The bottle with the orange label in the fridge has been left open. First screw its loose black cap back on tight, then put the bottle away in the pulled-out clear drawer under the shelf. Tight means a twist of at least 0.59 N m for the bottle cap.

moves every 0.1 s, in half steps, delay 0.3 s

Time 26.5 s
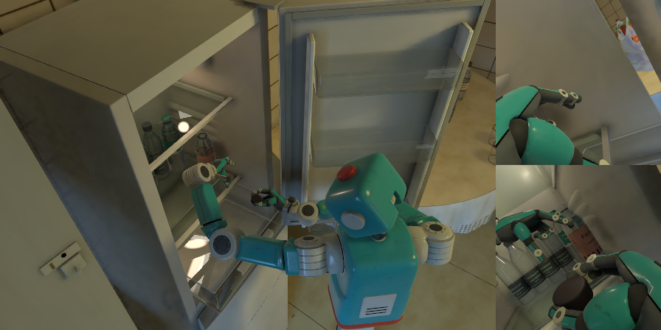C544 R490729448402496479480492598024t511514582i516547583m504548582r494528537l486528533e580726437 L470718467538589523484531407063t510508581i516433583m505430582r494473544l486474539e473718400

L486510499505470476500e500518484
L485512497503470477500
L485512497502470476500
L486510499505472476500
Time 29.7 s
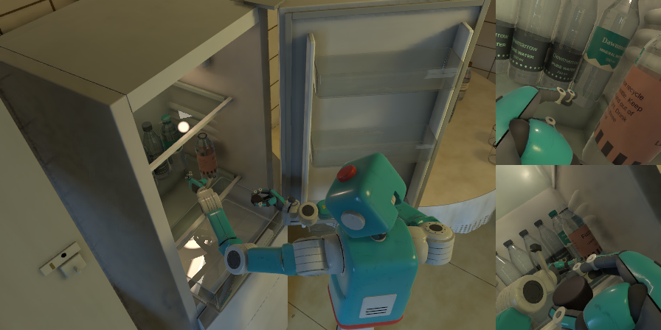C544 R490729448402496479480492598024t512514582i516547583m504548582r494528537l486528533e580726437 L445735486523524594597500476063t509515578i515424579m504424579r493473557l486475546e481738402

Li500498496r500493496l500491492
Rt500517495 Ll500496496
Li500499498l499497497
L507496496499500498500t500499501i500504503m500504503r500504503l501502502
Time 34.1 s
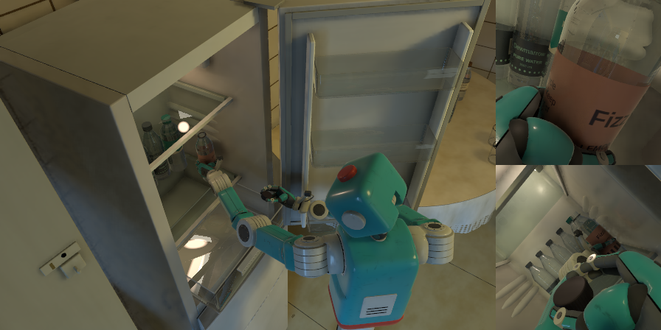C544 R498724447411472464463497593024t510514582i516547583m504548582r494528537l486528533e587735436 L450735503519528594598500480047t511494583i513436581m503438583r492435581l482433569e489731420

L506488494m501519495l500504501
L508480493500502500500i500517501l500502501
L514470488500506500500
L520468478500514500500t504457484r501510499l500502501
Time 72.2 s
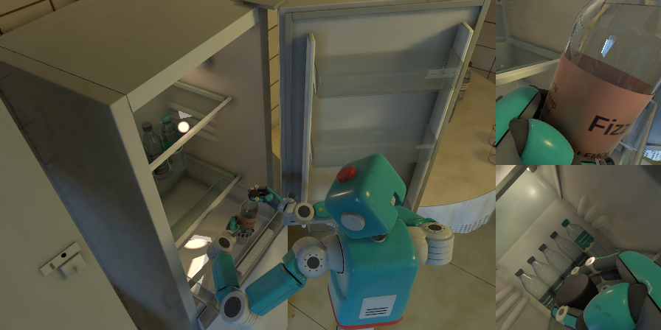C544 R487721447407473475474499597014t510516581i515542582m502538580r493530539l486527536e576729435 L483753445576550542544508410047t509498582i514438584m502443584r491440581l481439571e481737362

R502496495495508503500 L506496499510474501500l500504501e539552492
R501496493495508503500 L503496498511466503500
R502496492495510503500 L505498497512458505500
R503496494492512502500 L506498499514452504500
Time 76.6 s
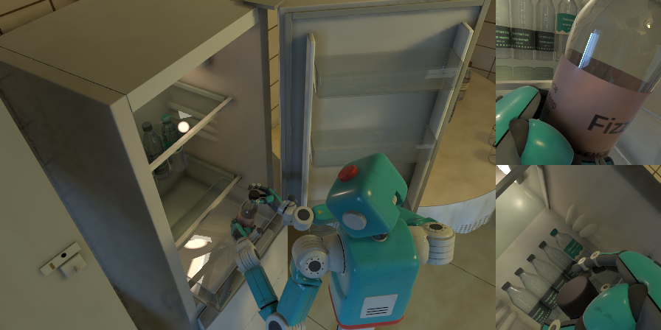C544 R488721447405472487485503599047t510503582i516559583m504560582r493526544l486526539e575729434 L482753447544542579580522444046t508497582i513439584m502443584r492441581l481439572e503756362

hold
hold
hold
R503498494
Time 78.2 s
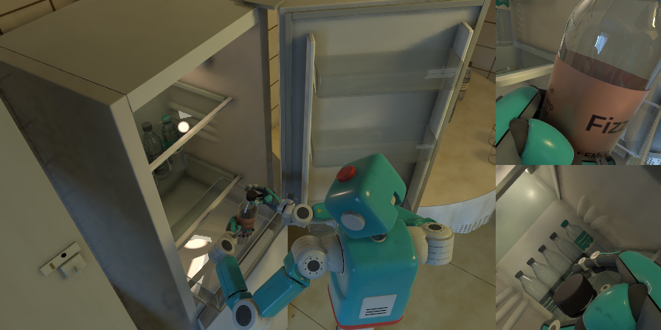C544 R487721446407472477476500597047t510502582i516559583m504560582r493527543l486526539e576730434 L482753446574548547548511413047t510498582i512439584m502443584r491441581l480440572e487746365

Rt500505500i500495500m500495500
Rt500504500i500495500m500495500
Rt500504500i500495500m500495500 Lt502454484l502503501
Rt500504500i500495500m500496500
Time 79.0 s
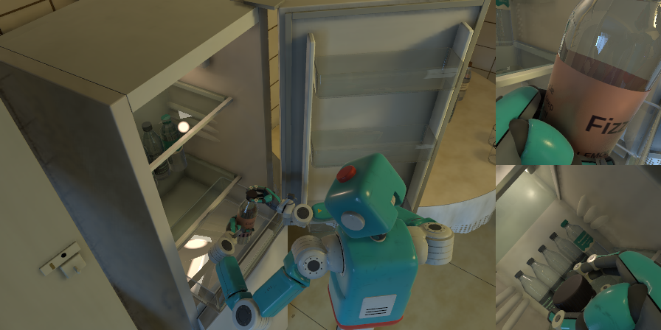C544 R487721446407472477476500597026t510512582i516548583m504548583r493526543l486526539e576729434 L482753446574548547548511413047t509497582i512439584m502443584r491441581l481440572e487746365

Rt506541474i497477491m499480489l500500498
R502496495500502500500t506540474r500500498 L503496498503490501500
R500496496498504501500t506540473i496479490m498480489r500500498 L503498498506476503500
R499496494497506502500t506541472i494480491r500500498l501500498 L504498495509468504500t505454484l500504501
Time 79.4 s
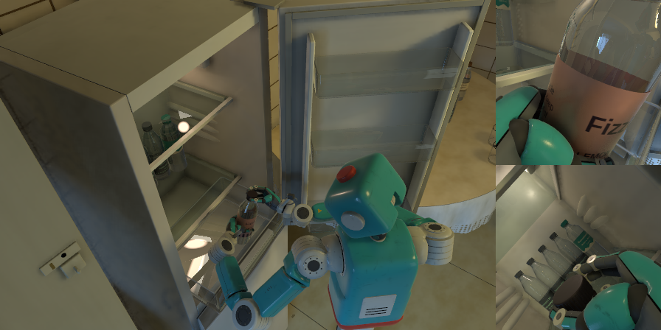C544 R487721446407472477476500597021t510514582i515546582m504545582r493527542l486526539e576730434 L482753446574548547548511413047t508497582i512439584m502443584r491440581l481439572e487746365

R501496493497508502500i495487494m498479488r500500498 L505496497511466503500
R502496495496508500500t508539472i495489495r500500498 L505496497511466503500
R501498497496508500500i496493496m499478486l500500499 L503496498511466503500
R500498496497508502500t508537473m500476484r500500499l500500499 L504494500512466505500
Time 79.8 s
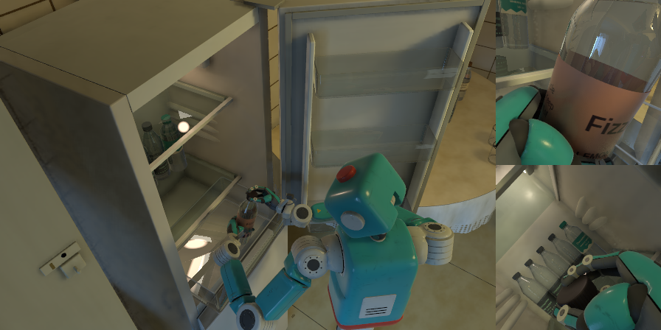C544 R486721446406472479479500598014t509517581i518537581m505545582r493528540l486527537e575729434 L482753446566547558559514421047t508497582i512438584m502443584r491441581l481439572e490747362

R503500496497508502500t509535475i498491496m500475483r500500499l500500499 L504492500512466505500
R503500496494508501500 L505494497512466505500
R503500496494508501500 L505494497512466505500
R503500496496510500500 L505494497511466503500
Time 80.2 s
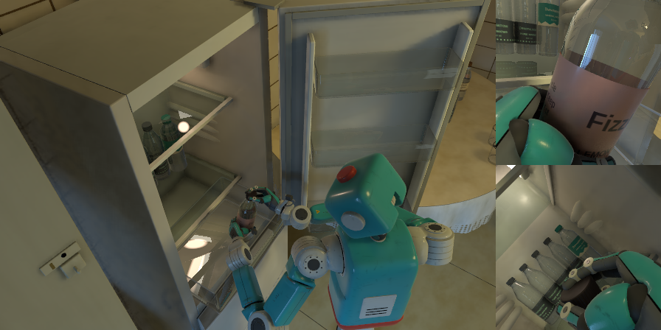C544 R486720446405473485484501599011t508520580i516536580m503546584r493530539l486527535e574729434 L481753447550543576576520439047t510498582i512438583m501443584r490441581l480440572e498752360

R501500497496510500500 L505494497509466504500
Ri498495497m499476482r500499499l500501499 L504494500507476505500
L504494500505488504500
Ri498497499r500499499
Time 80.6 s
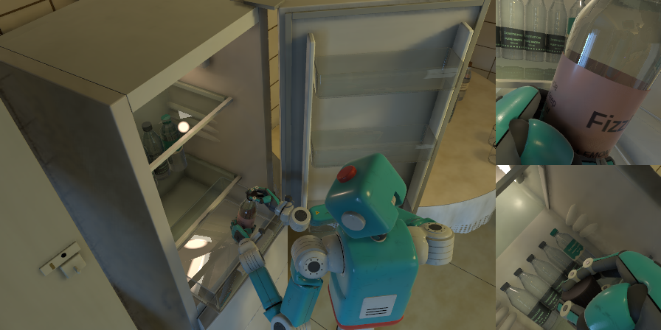C544 R486720446404473491489503599009t509520580i516534580m503545584r493531539l486527535e573729433 L481753447529537588588525460047t509498582i512438583m501443584r490441581l480440572e513760364

Rt508533477m499475481r500499499
R502500495t507531481i499497499m500477484r500499500 Lt503454483l502504501
Rt503514495i500498500m500489495
Rt500499500i500501500m501500500r500500499
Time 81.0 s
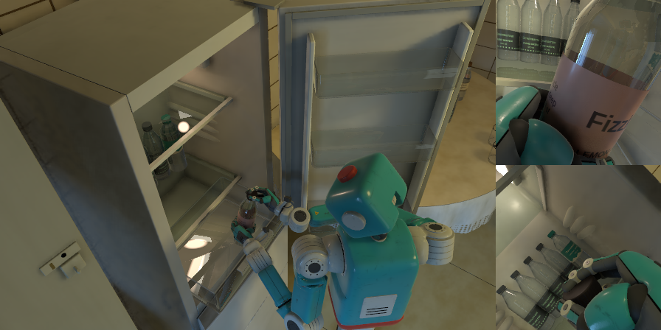C544 R486720447404473493491504600009t509521580i515534579m503545584r493531540l486527534e572729433 L481753447520536591592527470048t509497582i512438583m501443584r490441581l480440572e520762367

Rt500497500i500502500m501502500r500500499
Rt500496500i500504500m500504499
Rt501487501i502517503m500513498r500499500l500499502
Rt501484501i500526503m500515497r501497501
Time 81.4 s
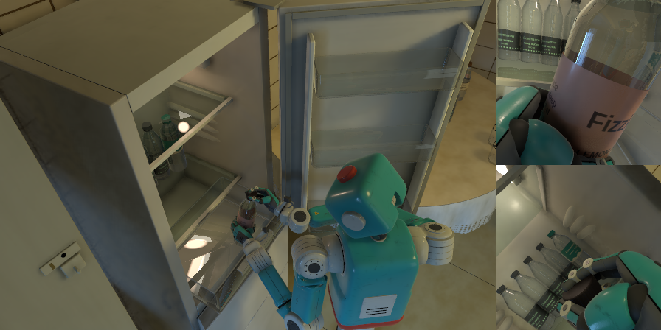C544 R486720446404473493492504600011t509520580i516535580m503546585r492531541l486527534e573729433 L481753447519535591592527470047t509497582i512438583m501442584r490441581l480440572e520762367

Rt500489501i500528501m501508498r501495503l500498502
Ri497521498m501501500l500499503 Lt501454483r502510500l502503501
Ri499503500m501498501 L503496498501500502500
Ri500494501m500498500r501498503
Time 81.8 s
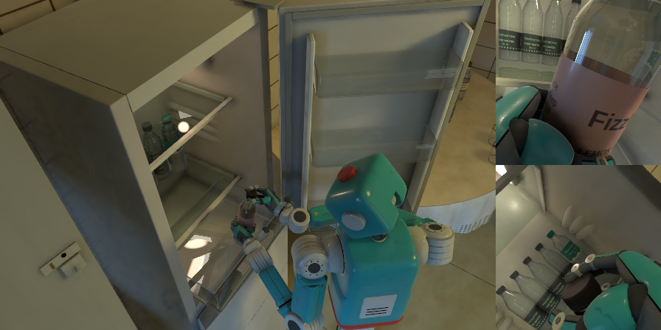C544 R486720446404473494492505600036t510508582i517549582m503558583r493530541l486527535e572729432 L481753447519535592592527471047t510497582i512437583m501443584r490441581l480440572e520762368

Ri501492501 Lr501509499
Rm500499500l500500501
Ri500498500
hold
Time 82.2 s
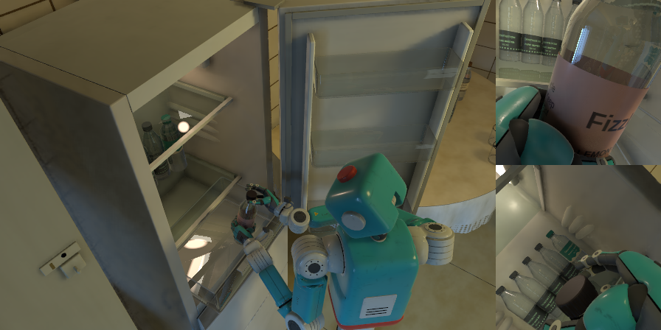C544 R486721446404473494492505600048t509503582i515563582m504559583r494526543l486525538e572729432 L481752447519534592592527471047t510497582i512438583m502443584r491441581l481440572e521762368

Rt501499500i500501500m500501500 L505496497499502503500
R509500500501496502500r499501501 L503496498493522499500e437482473
R514504501502490503500 L503494498485548497500
R512502500504486503500r499501500 L503494496480560497500
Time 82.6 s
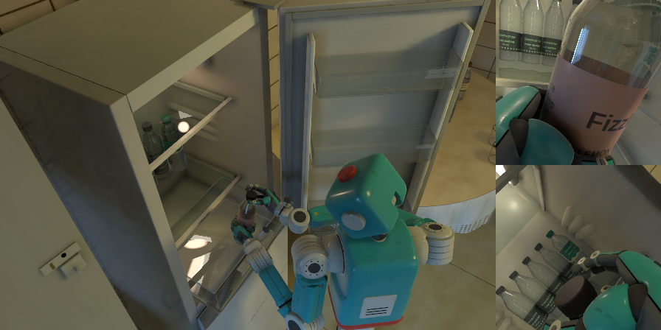C544 R486721446404473494492505600045t509503582i516558582m504558583r494525545l486525539e572729432 L481752447519534592592527471047t510497582i512438583m502443584r491441581l481440572e520762368

R506500499504484503500 L502496495480562497500e359402474
R504498500504484503500 L502498499482562496500
R505498502505486502500 L503496501483562494500
R506498499503490501500 L506490499488548495500
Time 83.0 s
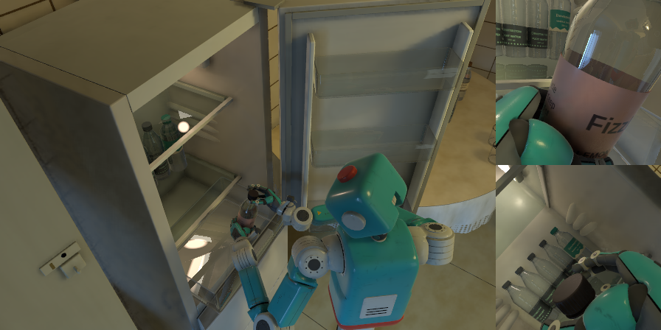C544 R487721447405472486485503599047t510503582i516559582m504559583r493526545l486526539e575730434 L482752446549543576577520439047t508497582i513438584m502443584r491441581l481439572e500753359

L507490496497524499500t504455484i501515501l500504501
R506496494500498500500r500501499 L504494495
hold
hold
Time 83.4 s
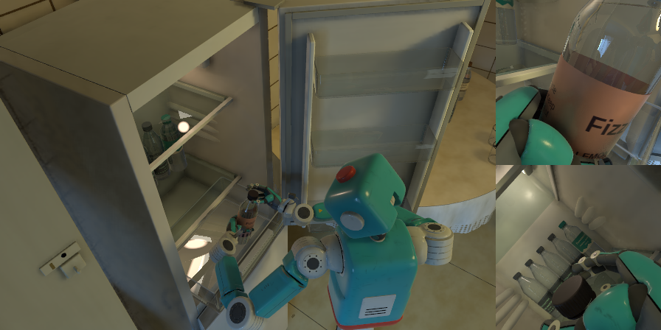C544 R487721447407471477476501597047t510502582i516559582m504559583r493526545l486525539e576730435 L482753446573548549550510414046t507497582i513439584m502443584r491440581l481439571e484741363

R500498496
R499496494
R498496492 L503496498
R497496490
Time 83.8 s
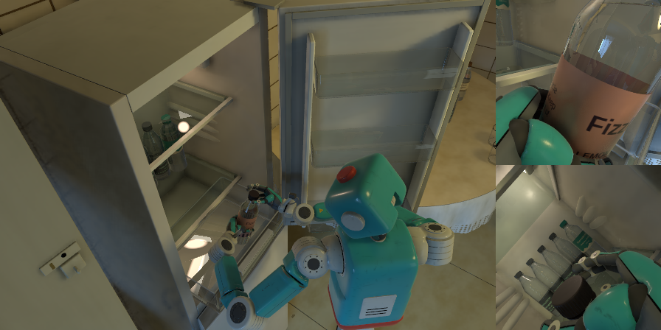C544 R488721447407472477475501597047t510502582i516559582m504559583r493527544l486525539e577730435 L483752446574548547548511413046t507497582i513439584m502443584r491441581l481439571e484741363

R498496492 Lt505454484
hold
Rr501499501
Rt500506500i500494500m500495500
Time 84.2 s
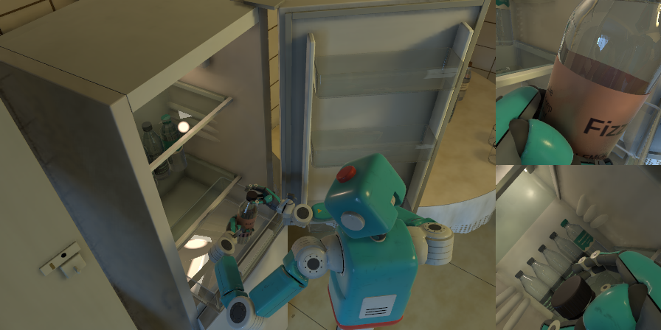C544 R486721446407472477475501597047t510502582i516559582m504559583r493527543l486525539e576730434 L482752446575547547548510413047t507497582i513439584m502442584r491440581l481439571e484742363

hold
Rt500506500i500494500m500495500
Rt500505500i500495500m500495500r499500500 Lt506454484
Rt500505500i500495500m500495500
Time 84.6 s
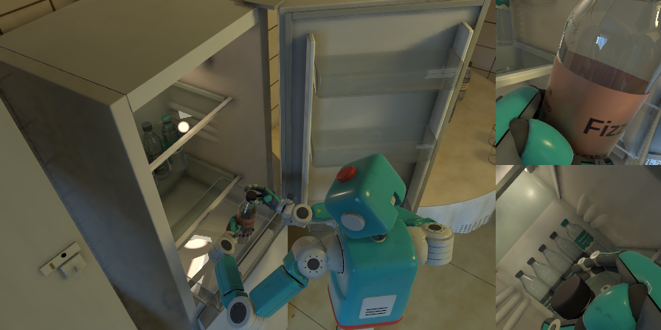C544 R486721446407472477475501597041t510505582i516556583m504557583r494526543l486525539e575729434 L482752446575547547548511413047t508497582i513439584m502442584r491440581l481439572e484742363

Ri500495500m500495500
Rt499499500i500495500m500495500
Ri500496500m500495500
Ri500499500m500495500
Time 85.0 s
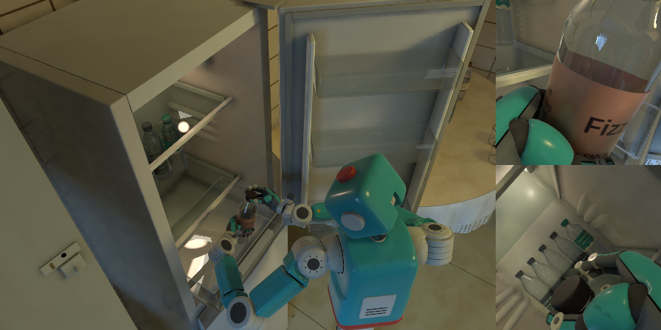C544 R486721446407472477475501597030t510511582i516550583m504550583r493526543l486525539e575729434 L482752446575547547548511413047t509498582i513438584m502442584r491440581l481439572e484742363

Rt500501500m500498500
Rt502520495i498491497m500491496r500501500
Rt504535485i498482494m499484491r500500498l501501498
Rt506541475i497478490m499479487 L503496498498498501500
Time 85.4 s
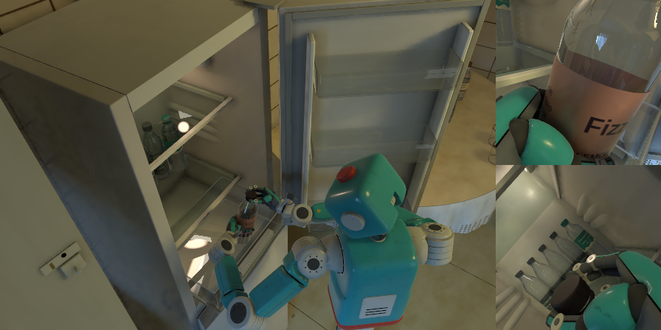C544 R486721446407472477475501597027t510509582i516547583m504546583r493526543l486525539e575729434 L482752446575547547548511413047t509498582i513438584m503442584r491440581l481439572e484742363

R502496495500504500500t506540476i497479491m499480489r500500498 L503498498501486502500
R499496494498506501500t506541474i495478490m500484492l500500498 L503498498506474503500
R498496492497506502500r500500498 L505498497508468502500
R501494493497508502500r500500498l500500498 L505498497508466502500
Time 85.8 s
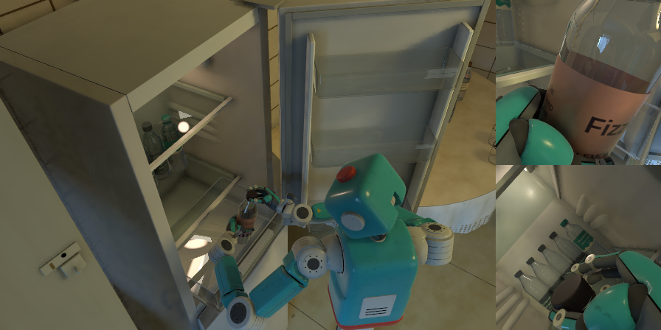C544 R486721446407472477476501597019t510513582i517544582m503541580r493527541l486527538e575729434 L482752446574547548550511414047t508498582i513439584m502443584r491440581l481439571e484742363

R501494493495508503500 L506498499509466504500
R500494496496508505500 L506498499509466504500
R500494496496508505500m499488493r500500499l500500499 L506498499511466503500
R502494495495508503500 L504498500511466503500
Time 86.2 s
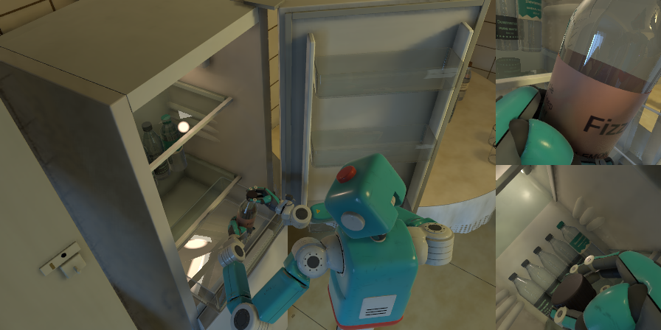C544 R486721446405474482481501598017t511514581i517542582m504539581r493529539l486527536e574729434 L482752446560545566567516428047t508497582i513438584m502443584r491441581l481439571e486741358

R502496495493508504500 L504498500511464503500
R502496495494510506500 L506498499508464502500
R500496496494510506500 L506498499508466502500
R499496494495508503500i496480489l500500499 L506498499508468502500
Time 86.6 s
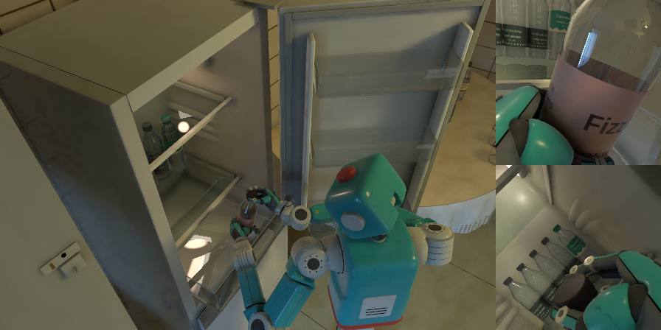C544 R486721446405474486485502599015t510514581i517542582m504538581r493530539l486528536e574729434 L482752447545541580580521444047t509497582i513438584m502443584r491441581l481440572e497750358

L504498500505480502500
Rm499491494
L504496500503496501500t507454484i500516501
hold
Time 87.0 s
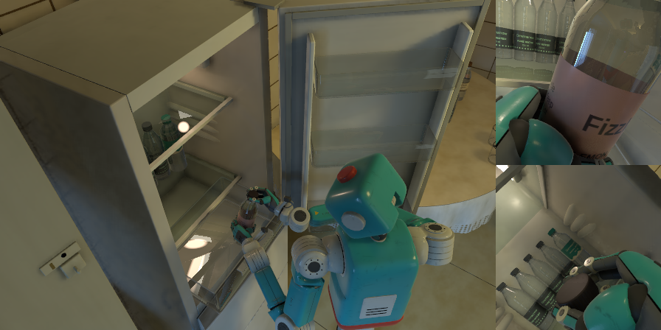C544 R486721447404474492490503599012t510516581i515540582m504536581r493530539l486528536e573729433 L481752447523536591591525467047t508497582i513438584m502443584r491441581l481439572e514760363

hold
R502494495495502507500t503530486i499487494m499494496r500499500
Rt500510498i500496499m500498499r500499500
Rt500499500i499501500m500501500r500500501
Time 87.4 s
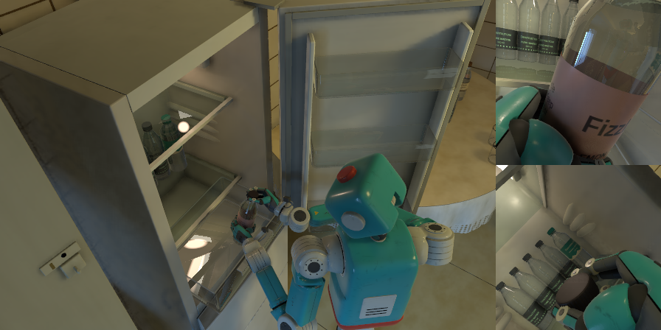C544 R486721446404475492490503599012t511516581i514539582m505536581r493530539l486528535e573729433 L481752447522535591591525468047t508497582i513438584m502442584r491440581l481439571e515761364

Rt500497500i499503500m501503500r500501500
Rt500497500i500505500m501505499r500500501l500500501
Rt500488500i500518500m501520499l500498502
Rt500488500i500515500m500522498r500498502l499499502
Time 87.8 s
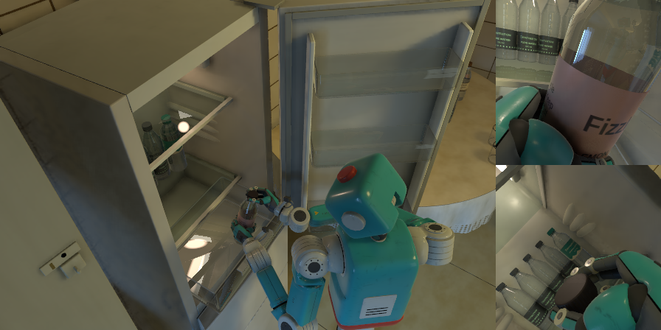C544 R486721446404474492490504599018t510512581i515541582m504539583r493530539l486528535e573729433 L481752447522535591591525468047t509497582i513438584m502442584r491441581l481440572e516761364

Rt500493500i500510500m499514499r500497503l500498503
Rt500501500m499503500l500498504
Rm499498501l500499504
Rm500498501r501499502
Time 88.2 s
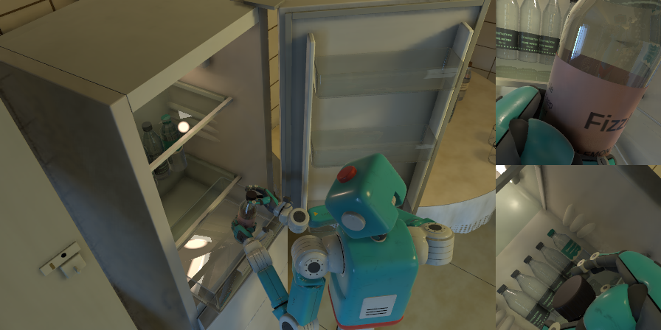C544 R485721446404472493491505599048t510501581i515557582m505559581r493529541l486527537e572729432 L481752447521534592592526469047t511497582i512438583m502443584r491441581l481441572e516761365

Rt500501501 Lt502454483r501510499l501501500
Ri501500500r501499501l500500501
hold
Lt500454484l501502501
